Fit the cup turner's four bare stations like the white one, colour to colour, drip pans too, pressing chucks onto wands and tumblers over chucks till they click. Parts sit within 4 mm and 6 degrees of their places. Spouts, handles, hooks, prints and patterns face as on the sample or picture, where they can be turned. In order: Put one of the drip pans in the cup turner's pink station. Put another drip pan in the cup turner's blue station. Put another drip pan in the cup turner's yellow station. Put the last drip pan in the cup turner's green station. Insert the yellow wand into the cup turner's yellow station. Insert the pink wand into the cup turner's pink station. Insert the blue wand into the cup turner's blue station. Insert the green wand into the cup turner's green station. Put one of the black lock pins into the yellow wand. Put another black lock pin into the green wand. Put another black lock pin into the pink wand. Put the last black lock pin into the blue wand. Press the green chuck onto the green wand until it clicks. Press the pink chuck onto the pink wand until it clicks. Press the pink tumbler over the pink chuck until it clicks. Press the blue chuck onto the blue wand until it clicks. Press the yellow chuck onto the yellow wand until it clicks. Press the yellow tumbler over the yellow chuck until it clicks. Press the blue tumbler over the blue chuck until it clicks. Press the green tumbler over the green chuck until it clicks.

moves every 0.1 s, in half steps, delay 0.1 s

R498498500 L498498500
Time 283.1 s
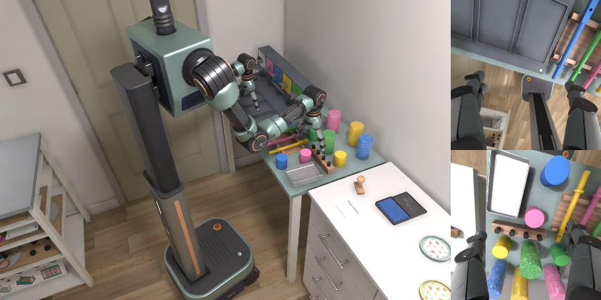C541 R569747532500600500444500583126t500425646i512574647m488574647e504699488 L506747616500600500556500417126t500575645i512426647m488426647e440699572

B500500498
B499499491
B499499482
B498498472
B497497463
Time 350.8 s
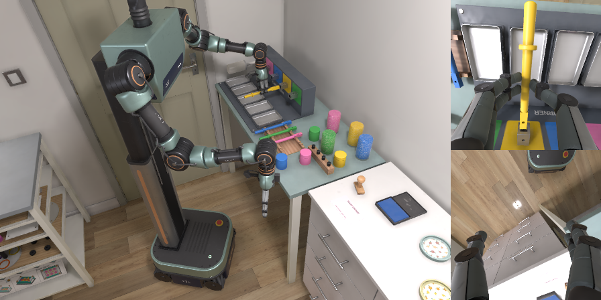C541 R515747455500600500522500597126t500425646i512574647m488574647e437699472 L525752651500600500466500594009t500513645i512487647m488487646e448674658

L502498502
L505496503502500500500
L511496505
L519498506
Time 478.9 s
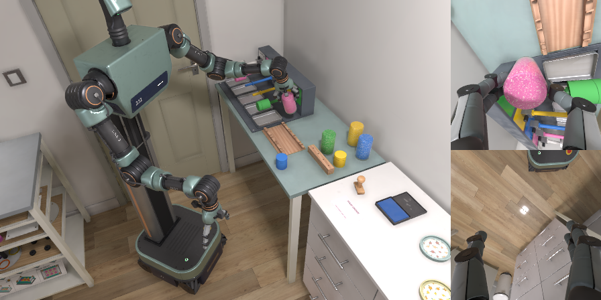C541 R464761432500600500548500588126t500425646i512574647m488574647e394713470 L554739608525592530403525506053t500536645i512466646m488466646e468697624

L441450507531512480500
L435458516533512481500
L431470526533512483500
L425482535533512483500
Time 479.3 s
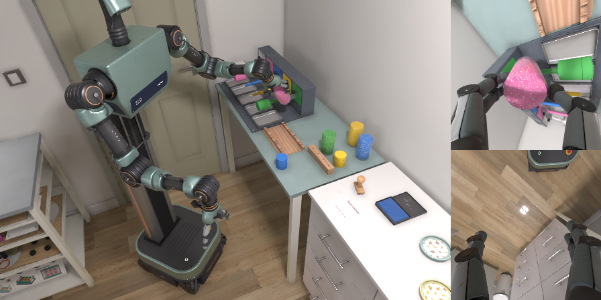C541 R464761432500600500548500588126t500425646i512574647m488574647e394713470 L543729610541579545409535521053t500536645i512466646m488466646e458699632

L422490540533510483500
L421500544533510483500
L418508547534512485500
L410516554534512485500
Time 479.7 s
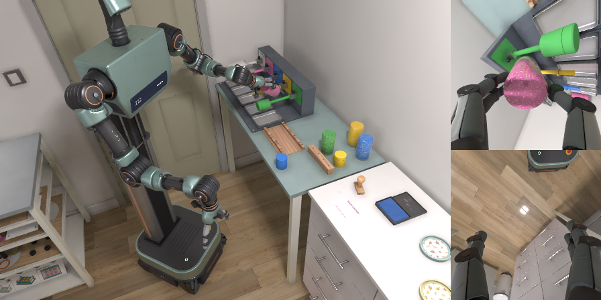C541 R464761432500600500548500588126t500425646i512574647m488574647e394713470 L530726617553563556415539535053t500536645i512466646m488466646e442697643

L407520557533512483500
L407524561533512483500
L406528563532514485500
L408532564532514487500
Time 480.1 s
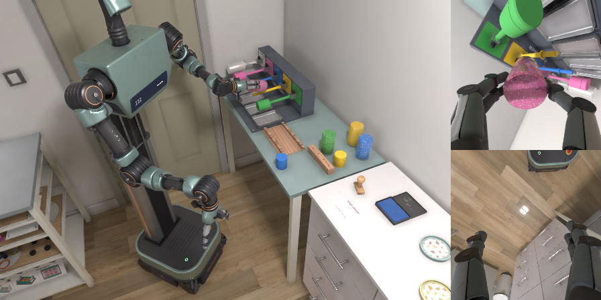C541 R464761432500600500548500588126t500425646i512574647m488574647e394713470 L509730630566539564425538554053t500536645i512466646m488466646e421690652

L412534567531514488500
L415538567529514490500
L421540569527514490500
L422546573526514492500
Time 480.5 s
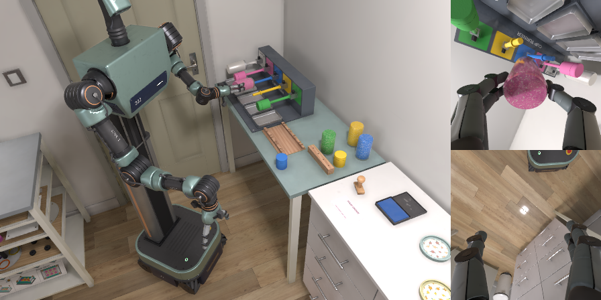C541 R463761432500600500548500588126t500425646i512574647m488574647e394713470 L492737644575520563434531569053t500536645i512466646m488466646e401682654

L428546576524516493500
L431546579522516495500
L435544582521516498500
L440540587520518500500
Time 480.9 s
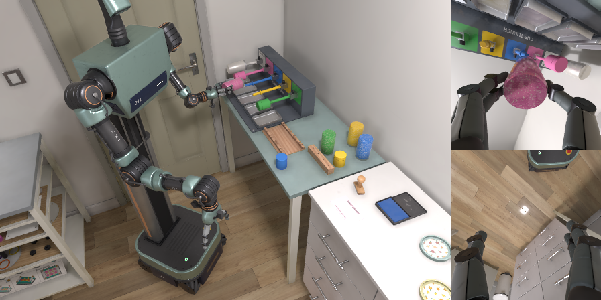C541 R463761432500600500548500588126t500425646i512574647m488574647e394713470 L477747660583505556445521581053t500536645i512466646m488466646e391678652

L444534594518522500500
L456524597518524502500
L470514592518524504500
L484508574516520503500
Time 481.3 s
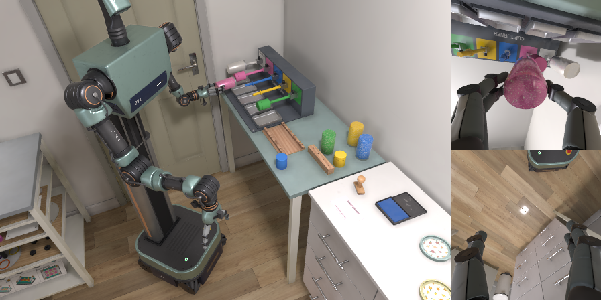C541 R463761432500600500548500588126t500425646i512574647m488574647e394713470 L465754678591499542458508590053t500536645i512466646m488466646e392679652

L495504552509514504500
L500498527t500467490m500529492
L500496508502500500500
hold
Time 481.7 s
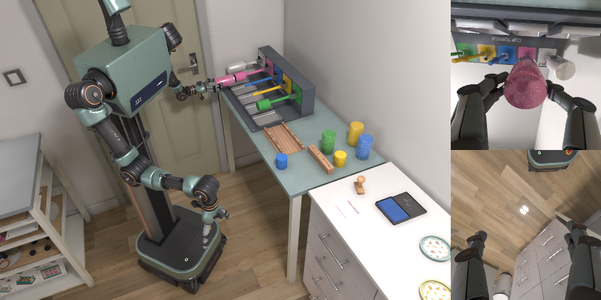C541 R464761432500600500548500588126t500425646i512574647m488574647e394713470 L464756690595498531469500595053t500536645i512466646m488466646e396681653

hold
L500496498501498496500
L503496497501498494500
L505498497
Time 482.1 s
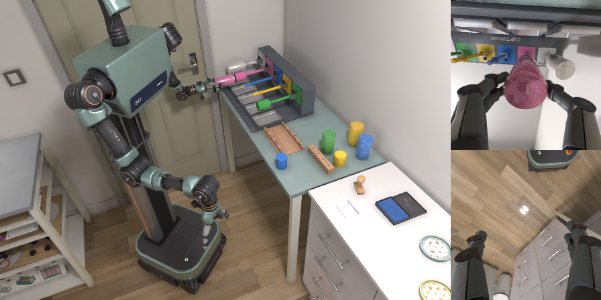C541 R463761432500600500548500588126t500425646i512574647m488574647e394713470 L464756690595497532468500595053t500536645i512466646m488466646e396681652

L506498499
L514496503
L523496507
L544496516
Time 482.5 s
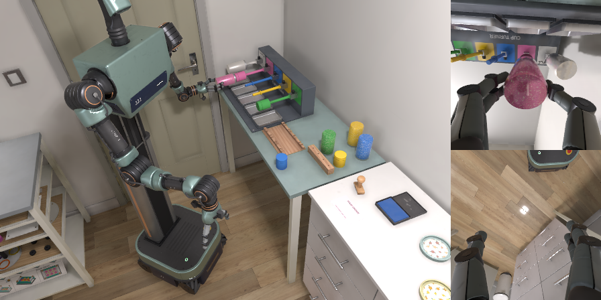C541 R463761432500600500548500588126t500425646i512574647m488574647e394713470 L466755690594496533467500595053t500536645i512466646m488466646e397682652

L564496524
L578498525
L580500526
L574498525
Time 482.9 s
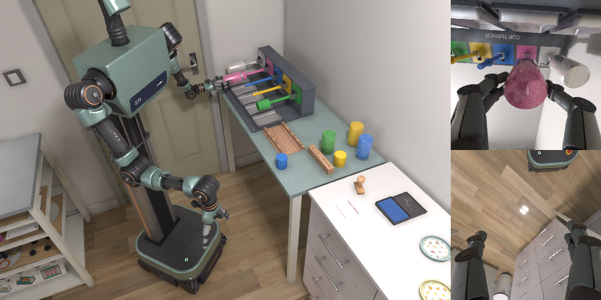C541 R463761432500600500548500588126t500425646i512574647m488574647e394713470 L476755694595496532468500595053t500536645i512466646m488466646e405684654

L563496522
L548496517
L536498514
L532498511
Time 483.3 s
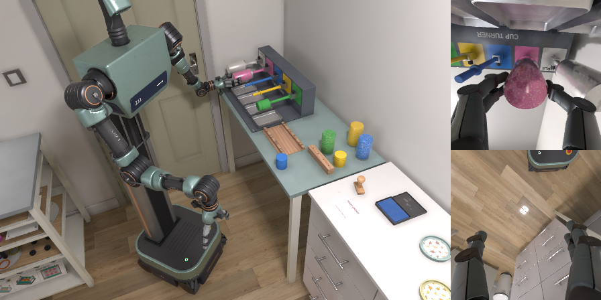C541 R464761432500600500548500588126t500425646i512574647m488574647e394713470 L492755699594495533467500595053t500536645i512466646m488466646e413687654

L544496514t500466489m500528493
L544498514
L539498509
L520498502
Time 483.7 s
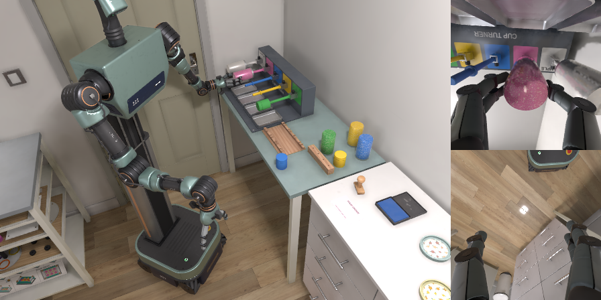C541 R462761432500600500548500588126t500425646i512574647m488574647e394713470 L493755701594496533467500594053t500536645i512466646m488466646e415688653

L503496495
L493496492
L489496494
L491496494
